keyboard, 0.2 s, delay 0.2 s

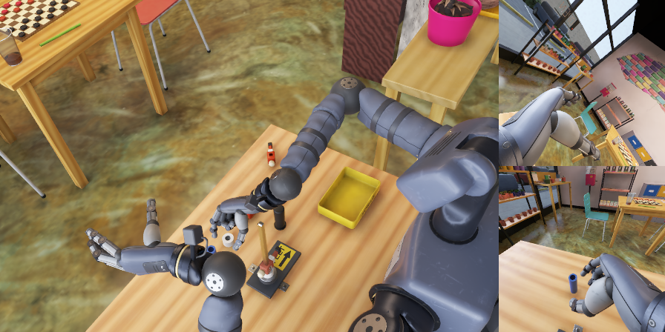R -152 968 593, -32 83 -46, -82 1 58, 32, tips 15 14 124, 15 79 126, 6 43 74, -10 40 65, -22 40 58. L -297 680 468, -51 4 86, 86 -2 51, 96, tips 15 12 123, 21 -106 124, 4 -106 125, -13 -107 122, -28 -104 102. Camera 1082, -7 76 65, 100 10 0

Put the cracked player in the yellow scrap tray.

R> d42 f5 w3
